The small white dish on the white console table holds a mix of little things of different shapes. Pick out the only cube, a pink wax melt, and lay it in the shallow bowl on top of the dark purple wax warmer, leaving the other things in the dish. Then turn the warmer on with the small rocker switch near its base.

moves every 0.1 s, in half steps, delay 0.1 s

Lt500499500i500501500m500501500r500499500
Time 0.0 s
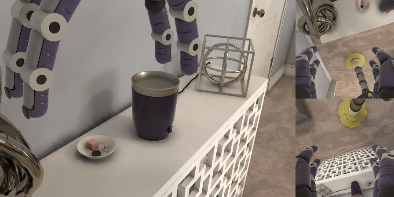C525 R635554370500600500422500438202t529383735i529616735m471616735r471384735e752487379 L490539354500600500578500562202t529617735i529383735m471383735r471617735e479473237

L501504516502500501500t500488500i500512500m500512500r500488500
L499510542504498504500
L499520571507496508500t500490500i500511500m500511500r500489500
L499524591513496511500t500494500i500511500m500511500r500489500
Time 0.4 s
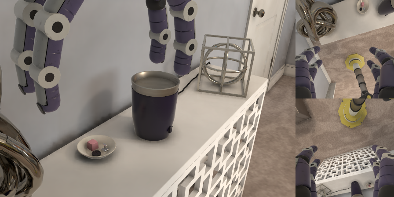C525 R635554370500600500422500438202t529383735i529616735m471616735r471384735e752487379 L489541359498600502578500563184t529605735i529395735m471395735r471605735e479472240

L499526602514496512500t500495500i500511500m500511500r500489500
L497526606516496512500t500495500i500511500m500511500r500489500e510478561
L494528606519496512500t500493500i500511500m500511500r500489500e512480557
L490528606521496512500t500492500i500511500m500511500r500489500
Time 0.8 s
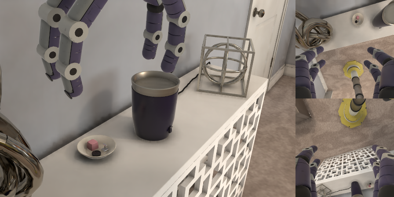C525 R635554370500600500422500438202t529383735i529616735m471616735r471384735e752487379 L489546381490599508576502565163t529597735i529409735m471409735r471591735e481467255

L482526605521496512500t500492500i500511500m500511500r500489500
L475526604521496512500t500491500i500511500m500511500r500489500
L469528603519496512500t500491500i500511500m500511500r500489500
L464526600518496513500t500491500i500511500m500511500r500489500
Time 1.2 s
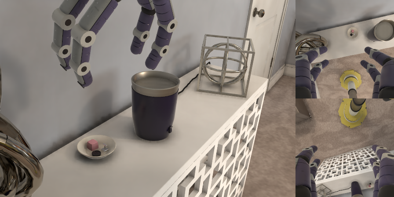C525 R635554370500600500422500438202t529383735i529616735m471616735r471384735e752487379 L485552403481597517573502568137t529586735i529423735m471423735r471577735e484463269

L460524599518498513500t500491500i500511500m500511500r500488500
L456524599520498514500t500490500i500512500m500512500r500488500
L450528596520496514500t500490500i500512500m500512500r500488500
L450530591520496514500t500491500i500512500m500512500r500488500
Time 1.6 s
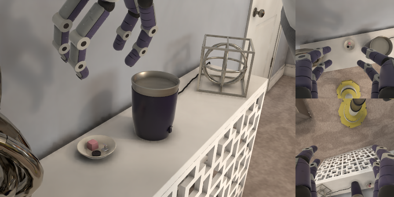C525 R635554370500600500422500438202t529383735i529616735m471616735r471384735e752487379 L476557423473593525571502571110t529573735i529437735m471437735r471562735e487462284

L456542585518498513500t500489500i500512500m500512500r500488500
L464562573516498512500t500489500i500512500m500512500r500488500
L473586556513498511500t500488500i500512500m500512500r500488500
L481602538512500508500t500488500i500513500m500513500r500487500
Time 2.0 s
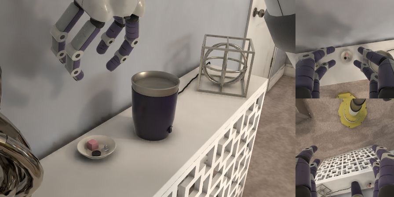C525 R635554370500600500422500438202t529383735i529616735m471616735r471384735e752487379 L467568440465588531568501573081t529559735i529452735m471452735r471548735e490464298

L489608522t500487500i500506500m500506500r500494500
L495610511507500504500t500487500i500505500m500505500r500495500
L497612510505500503500t500493500i500501500m500501500r500499500e473550527
L499612511505500503500t500495498i500511497m500511497r500490497e469556527
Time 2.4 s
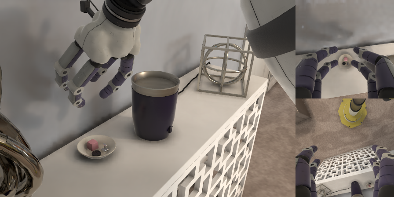C525 R635554370500600500422500438202t529383735i529616735m471616735r471384735e752487379 L465590445462586534567501574055t529542735i529462735m471462735r471538735e490470308

L496598507t500495500i500501500m500501500r500499500
L498570504504502502500t500493498i500507498m500507498r500492498
L501538503t500498500i500496501m500496501r500504501
L500516500
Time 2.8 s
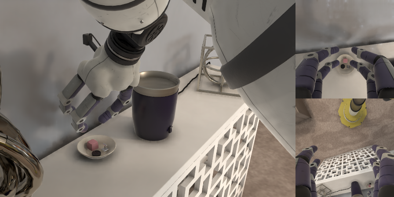C525 R636554370500600500422500438202t529383735i529616735m471616735r471384735e752487379 L465608447461585535568501574042t529536733i529468733m471468733r471532733e486478315

hold
hold
L499502502i500501500m500501500r500499500
L497518505t500497500i500504500m500504500r500496500
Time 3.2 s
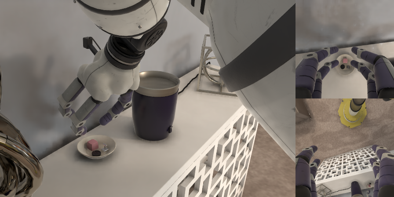C525 R635554370500600500422500438202t529383735i529616735m471616735r471384735e752487379 L465609447461585536568500573047t529537734i529464734m471464734r471537734e486479315

L496536509500502500500
L496548509t500497500i500504500m500504500r500496500
L496548507t500497500i500504500m500504500r500496500
L499538502t500497500r500496500
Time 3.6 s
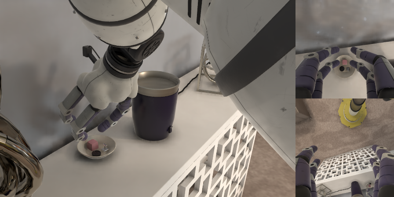C525 R635554370500600500422500438202t529383735i529616735m471616735r471384735e752487379 L464616449461585536568500573039t529533734i529468734m471468734r471532734e486482318

L502528501t500497500
L502522501t500499500i500502499m500502499
L500520500t500495498i500510497m500510497r500491497
L500512500t500499500i500503499m500503499r500497499
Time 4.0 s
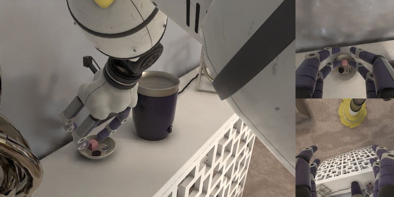C525 R635554370500600500422500438202t529383735i529616735m471616735r471384735e752487379 L464622449461585536568500573033t529530734i529472734m471472734r471529734e486484321

Lt500495499i500508498m500508498r500491498
Lt500502501i500498501m500498501r500501501
Lt500497499i500505499m500505499r500495499
L500502500t500499502i500500503m500495502r500504502
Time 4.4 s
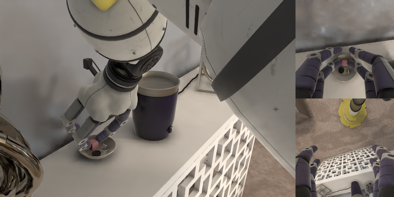C525 R635554370500600500422500438202t529383735i529616735m471616735r471384735e752487379 L464623449461585536569500573025t529528733i529477732m471476733r471523733e486485322

L500502500i500500502
L500504500t500498502i500501502
Lt500495500i500505500
L500504500t500494499
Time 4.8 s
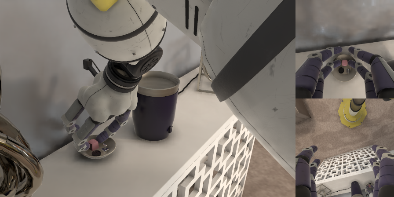C525 R635554370500600500422500438202t529383735i529616735m471616735r471384735e752487379 L464624449461585536569500573020t529524735i529479735m471473734r471526734e486485322

L500504500t500494500i500505500
Lt500495500i500505500
L500504500t500495500i500505500
Lt500495500i500505500
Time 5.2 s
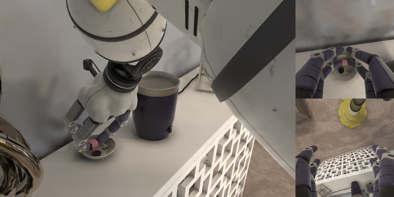C525 R635554370500600500422500438202t529383735i529616735m471616735r471384735e752487379 L464624449462585536569500573006t529517735i529485735m471473734r471525734e486485322

Lt500495500i500505500
Lt500495500
Lt500498499i500503499m500503500r500497500
Lt500497498i500505498m500505499r500495499
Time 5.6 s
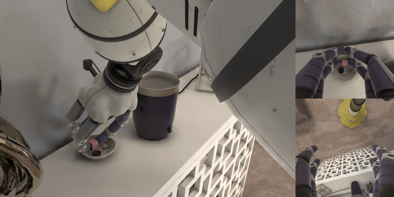C525 R635554370500600500422500438202t529383735i529616735m471616735r471384735e752487379 L464624449462585536569500573000t529512735i529489735m471473734r471525734e486485322

Lm500505499r500495499
Lt500497499i500505498
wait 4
Li500504498
Lt500498499
hold
hold
hold
L498498499
L498492499
L500474500
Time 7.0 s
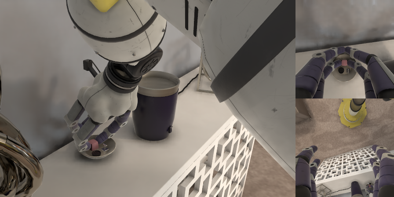C525 R635554370500600500422500438202t529383735i529616735m471616735r471384735e752487379 L464624449462585536569500573000t529512734i529490734m471476734r471522734e486485322

L502452501t500498499i500503499
L503424504500502500500
L506406505
L513394511500504500500
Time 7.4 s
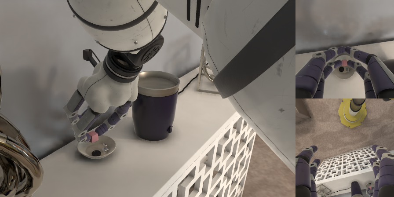C525 R635554370500600500422500438202t529383735i529616735m471616735r471384735e752487379 L464615449462585537569500572000t529512734i529490735m471476734r471522734e486482318

L522388515500506500500
L525388517498506499500
L528390520497506501500
L534398526497508501500
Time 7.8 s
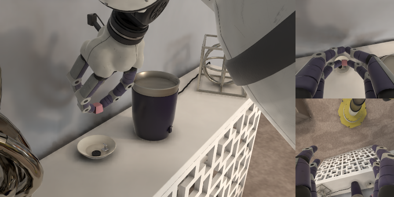C525 R635554370500600500422500438202t529383735i529616735m471616735r471384735e752487379 L468592451464585539572499569000t529512734i529490735m471476734r471522734e487475311

L546404534500508500500
L564426543500506500500e521490521
L578454554499506502500t500499499e515510541
L591484563499506502500e514526558
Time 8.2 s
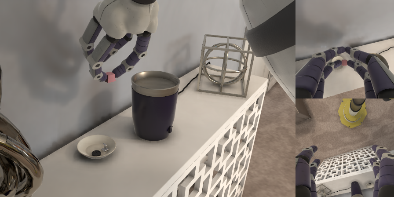C525 R635554370500600500422500438202t529383735i529616735m471616735r471384735e752487379 L477573457466585540576500565000t529512734i529490735m471476734r471522734e491470311

L594504567500506500500e514534567
L591512563502506501500t500498499e519532565
L587510559503506499500e521528562
L573510547e514530549
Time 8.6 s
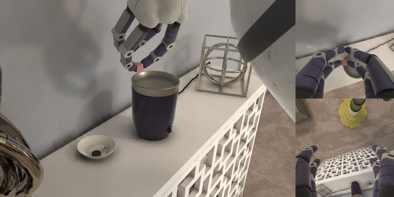C525 R635554370500600500422500438202t529383735i529616735m471616735r471384735e752487379 L496572470467585540578501563000t529513734i529490734m471476734r471522734e495475325

L547506532503504499500e509520531
L525504517e502512514
hold
L500500500
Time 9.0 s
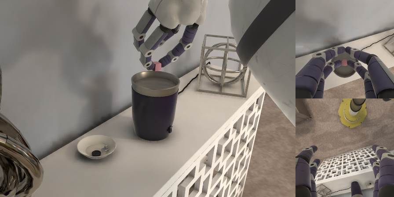C525 R635554370500600500422500438202t529383735i529616735m471616735r471384735e752487379 L507573478467585541579501561000t529513734i529490734m471476734r471522734e499479333

hold
hold
hold
hold
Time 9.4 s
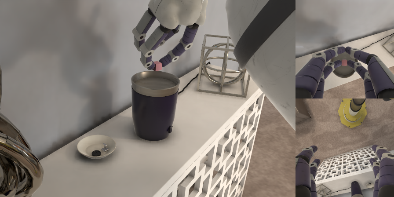C525 R635554370500600500422500438202t529383735i529616735m471616735r471384735e752487379 L507573478468585542580500561000t529513734i529490734m471476734r471522734e498479333

L500500500
hold
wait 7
L500518500
L498536499
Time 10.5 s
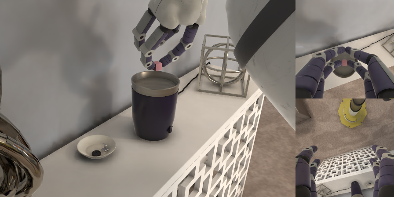C525 R635554370500600500422500438202t529383735i529616735m471616735r471384735e752487379 L507573478468585542580500560000t529513734i529490734m471476734r471522734e498480332

L496548498
L498544499
L498532499
L500522500
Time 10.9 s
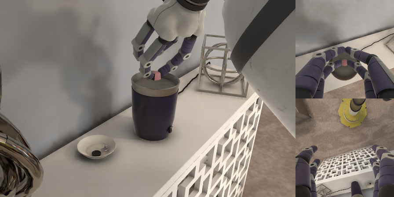C525 R635554370500600500422500438202t529383735i529616735m471616735r471384735e752487379 L507582478468585542580500561000t529513734i529490734m471476734r471522734e497482334

L498518499
L498518499
L500510500
hold
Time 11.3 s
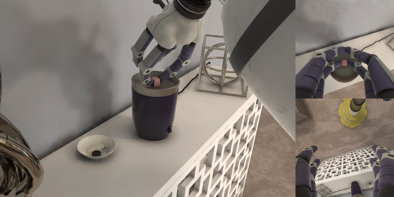C525 R635554370500600500422500438202t529383735i529616735m471616735r471384735e752487379 L507586478468585542580500561000t529513734i529490734m471476734r471522734e497483335

hold
L500502500
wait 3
Li500502499
Lt500505500i500495500m500499500r500502500
Lt500514500i500484500m500496500r500506500
Lt500518501i500479501m500494501r500509501
Li500484500m500493501r500508501
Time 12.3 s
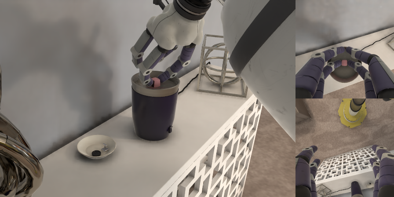C525 R635554370500600500422500438202t529383735i529616735m471616735r471384735e752487379 L507586478468585542580500560009t529519734i529484734m471475734r471523734e497483335

Li500492500m500494501r500507501
Lm500495501r500505501
Lm500496501r500504501
L500496500t500499500i500501500
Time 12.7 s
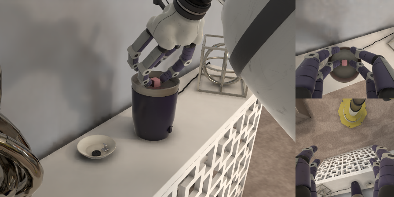C525 R635554370500600500422500438202t529383735i529616735m471616735r471384735e752487379 L507586478468585542580500560037t529532735i529469735m471469734r471531734e497483335

L500472500r500503501
L504446497m500499501r500501501e500486487
L514426489502500501500m500502500r500498500e501476480
L530434475503500504500e502470474
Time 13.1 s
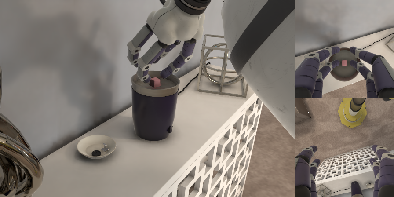C525 R635554370500600500422500438202t529383735i529616735m471616735r471384735e752487379 L507581477468585542580500560036t529531735i529469735m471467735r471533735e497481333

L555460456506500505500e488484470
L576488442510502507500e482494469
L585500433511502510500e491486473
L589500433511502510500e505474480
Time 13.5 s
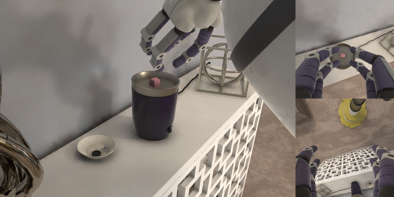C525 R635554370500600500422500438202t529383735i529616735m471616735r471384735e752487379 L517571469466581547580499560035t529531735i529470734m471469735r471532735e495478327

L592506432509502509500e507482490
L585522433509502509500e498506504
L570550441509502509500e498518517
L551578456509502509500e507520530
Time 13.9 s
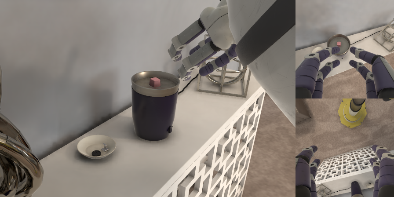C525 R636554370500600500422500438202t529383735i529616735m471616735r471384735e752487379 L535572456461574555581499558035t529531735i529470734m471469735r471531735e495475324

L531600473508502506500e511526541
L513608487504502504500e509534545
L501612494504502504500e506542547
L498610495504502504500
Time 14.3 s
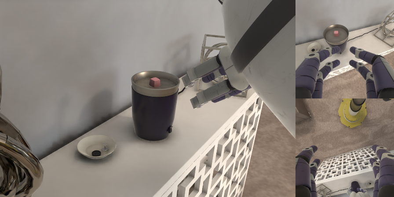C525 R635554370500600500422500438202t529383735i529616735m471616735r471384735e752487379 L542590450457567561582500558035t529531735i529470734m471469735r471531735e497480332

L498608495505502503500
L498596495505504503500
L498578495504504502500
L500550496502502501500
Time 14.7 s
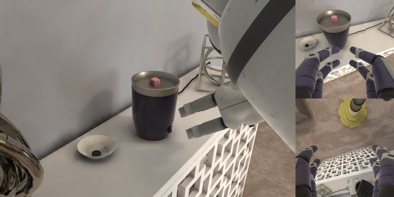C525 R635554370500600500422500438202t529383735i529616735m471616735r471384735e752487379 L541611449455563564582500557035t529531735i529470734m471469735r471531735e499490342

L501524498
hold
hold
hold
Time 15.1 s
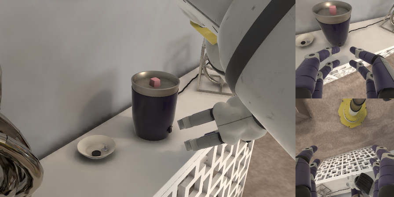C525 R635554370500600500422500438202t529383735i529616735m471616735r471384735e752487379 L541618449455561565582500557035t529531735i529470734m471469735r471531735e500493345

L500500500500500500500t500498500m500501500r500499500
Lt500484502i500503505m500504504r500496504
Lt500450498i500508508m500509508r500500511
Lt500424484i500513511m500513511r500487511
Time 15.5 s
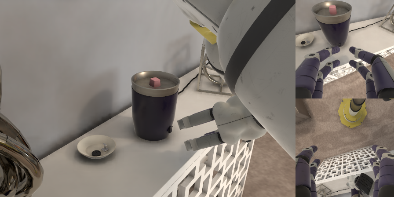C525 R635554370500600500422500438202t529383735i529616735m471616735r471384735e752487379 L541618449455562565582500557030t529525736i529470736m471469736r471531736e500493345

Lt500429474i500511508m500511508r500487508
Lt500454476i500515503m500510503r500485503
Lt500467477i500522500m500508500
Lt500476483i500525499m500502501r500493499
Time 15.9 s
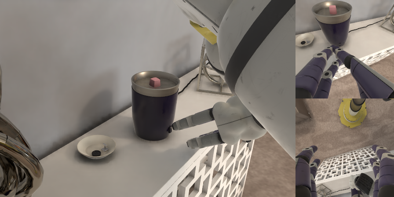C525 R635554370500600500422500438202t529383735i529616735m471616735r471384735e752487379 L541618449455562565582500557000t529467732i529451752m471481748r471520749e500493345

Lt496490491i500537491m500505494r500492492
Lt484506497i500543469m500508472r500489471
Lt478524502i500533439m500507443r500500443
Lt477533503i500523428m500500434r500507439
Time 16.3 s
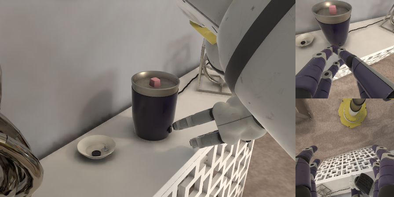C525 R635554370500600500422500438202t529383735i529616735m471616735r471384735e752487379 L541618449456562565582500557000t526469731i529456747m471488740r471509739e500493345

Lt489522502i500519446m500493455r500509454
L500500500t493513500i500495480m500492480r500505484
Lt496505500i500497494m500495495r500503499
Li500498497m500498497r500502497
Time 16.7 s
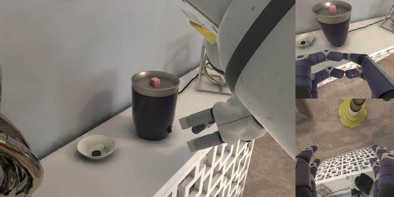C525 R635554370500600500422500438202t529383735i529616735m471616735r471384735e752487379 L541618449456562565582500557000t502500733i529482677m471484676r471517676e500493345

L496504503t500498499m500499498
L482520513t500500501i500501499
L468536524t500499500r500500499
L459544533t500498500
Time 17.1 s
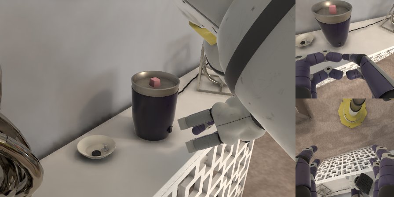C525 R636554370500600500422500438202t529383735i529616735m471616735r471384735e752487379 L540619450455562565582500557000t500501733i529480674m471482673r471518674e499494346

L456540534i500501500
L457528532
L464514527t500500501i500501499
L474504521
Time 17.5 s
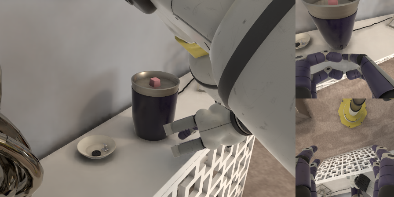C525 R635554370500600500422500438202t529383735i529616735m471616735r471384735e752487379 L532627456455562564582500557000t500499733i529481674m471482673r471518673e498500347

L482498513
L486498511i500501500
L487500509e488508492
hold
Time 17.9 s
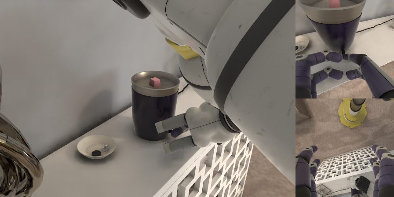C525 R635554370500600500422500438202t529383735i529616735m471616735r471384735e752487379 L527628460455562565582500557000t500500734i529482673m471482673r471518673e496500346

hold
hold
Lt501500501
L504500497
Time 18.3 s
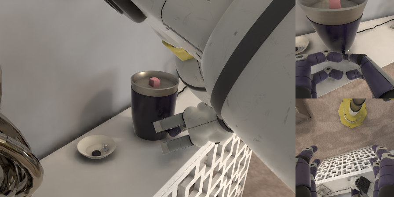C525 R635554370500600500422500438202t529383735i529616735m471616735r471384735e752487379 L526628460456562565582500557000t500500734i529482673m471482673r471518673e495501345

L521500484
L539494470
L554478460502500501500
L556458459503500504500
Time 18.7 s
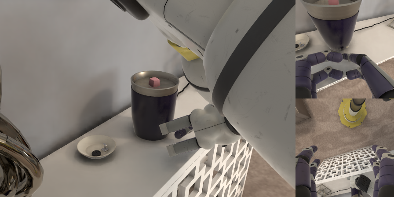C525 R635554370500600500422500438202t529383735i529616735m471616735r471384735e752487379 L532627456456562565583499556000t501500735i529482673m471482673r471518673e496501346

L551438460503500504500t499500500
L546424465504498504500
L543420468504498504500
L538430472503498504500
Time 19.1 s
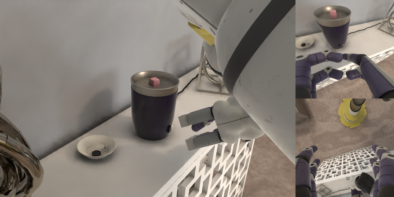C525 R635554370500600500422500438202t529383735i529616735m471616735r471384735e752487379 L542613448455558568583499556000t500500735i529482673m471482673r471518673e499494344

L529446478503498504500
L518464487
L510482494
hold
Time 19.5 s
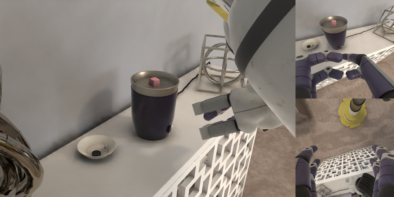C525 R635554370500600500422500438202t529383735i529616735m471616735r471384735e752487379 L547603444454556569583499556000t500500735i529482673m471482673r471518673e502486342

hold
hold
hold
hold
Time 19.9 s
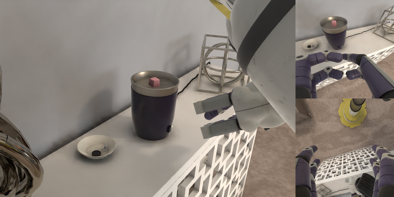C525 R635554370500600500422500438202t529383735i529616735m471616735r471384735e752487379 L548603444454556568583500556000t500500735i529482673m471482673r471518673e502486343

hold
hold
hold
hold
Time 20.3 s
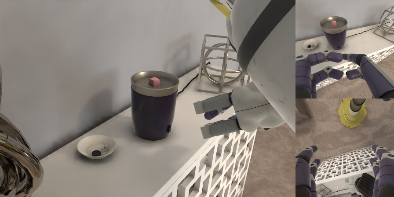C525 R635554370500600500422500438202t529383735i529616735m471616735r471384735e752487379 L548603444453556568583500556000t500500735i529482673m471482673r471518673e503486343

hold
hold
hold
hold
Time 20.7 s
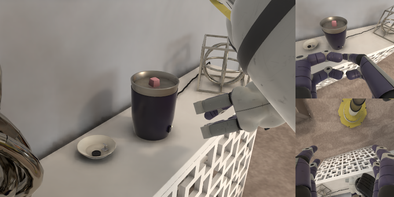C525 R635554370500600500422500438202t529383735i529616735m471616735r471384735e752487379 L548603444453556568583500556000t500500735i529482673m471482673r471518673e503486343

done
